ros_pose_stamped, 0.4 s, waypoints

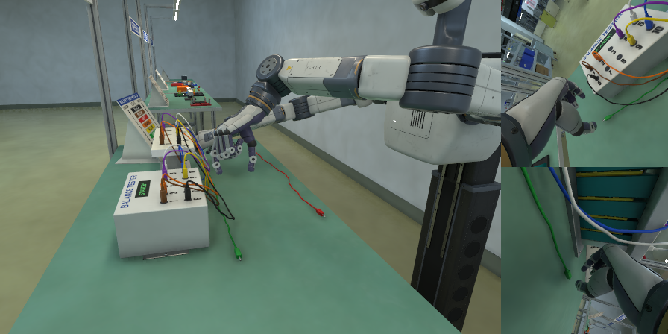R 670 -535 46, 4 -78 -63, 100 5 0, 11, tips 15 28 125, 15 65 126, 6 43 74, -10 41 66, -22 39 59. L 655 99 189, 0 23 -97, -100 0 0, 37, tips 15 -11 125, 15 -83 125, 6 -43 74, -10 -40 66, -21 -39 60. Camera 781 760 421, -22 -92 -33, -97 24 0
right_pose: {position: {x: 0.6697, y: -0.5349, z: 0.0460}, orientation: {x: 0.621, y: 0.655, z: -0.297, w: 0.312}}
right_gripper: {position: 0.0106}
right_thumb: {thumb_x: 0.0152, thumb_y: 0.0285, thumb_z: 0.1245}
right_index: {index_x: 0.0153, index_y: 0.0651, index_z: 0.1260}
right_middle: {middle_x: 0.0062, middle_y: 0.0432, middle_z: 0.0738}
right_ring: {ring_x: -0.0095, ring_y: 0.0406, ring_z: 0.0659}
right_little: {little_x: -0.0215, little_y: 0.0390, little_z: 0.0593}
left_pose: {position: {x: 0.6548, y: 0.0988, z: 0.1893}, orientation: {x: -0.703, y: 0.702, z: 0.082, w: 0.079}}
left_gripper: {position: 0.0373}
left_thumb: {thumb_x: 0.0148, thumb_y: -0.0108, thumb_z: 0.1246}
left_index: {index_x: 0.0150, index_y: -0.0828, index_z: 0.1253}
left_middle: {middle_x: 0.0062, middle_y: -0.0434, middle_z: 0.0744}
left_ring: {ring_x: -0.0098, ring_y: -0.0404, ring_z: 0.0663}
left_little: {little_x: -0.0210, little_y: -0.0392, little_z: 0.0597}

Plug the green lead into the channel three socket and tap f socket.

right_pose: {position: {x: 0.6697, y: -0.5347, z: 0.0462}, orientation: {x: 0.621, y: 0.654, z: -0.298, w: 0.312}}
right_gripper: {position: 0.0105}
right_thumb: {thumb_x: 0.0150, thumb_y: 0.0284, thumb_z: 0.1244}
right_index: {index_x: 0.0151, index_y: 0.0648, index_z: 0.1259}
right_middle: {middle_x: 0.0063, middle_y: 0.0431, middle_z: 0.0738}
right_ring: {ring_x: -0.0096, ring_y: 0.0406, ring_z: 0.0655}
right_little: {little_x: -0.0211, little_y: 0.0394, little_z: 0.0591}
left_pose: {position: {x: 0.6439, y: 0.1528, z: 0.1468}, orientation: {x: -0.685, y: 0.681, z: 0.184, w: 0.180}}
left_gripper: {position: 0.0208}
left_thumb: {thumb_x: 0.0157, thumb_y: -0.0243, thumb_z: 0.1233}
left_index: {index_x: 0.0157, index_y: -0.0683, index_z: 0.1243}
left_middle: {middle_x: 0.0062, middle_y: -0.0437, middle_z: 0.0727}
left_ring: {ring_x: -0.0098, ring_y: -0.0404, ring_z: 0.0653}
left_little: {little_x: -0.0212, little_y: -0.0393, little_z: 0.0585}
